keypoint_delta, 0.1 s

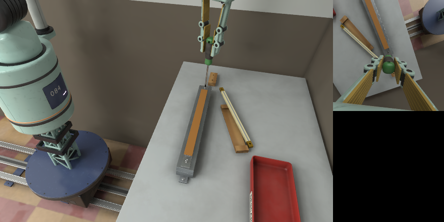R 149 379 730, 1 100 -1, -71 1 70, 32. Camera 600, 0 68 73, 100 1 0

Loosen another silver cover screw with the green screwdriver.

R499501499481500529518500474
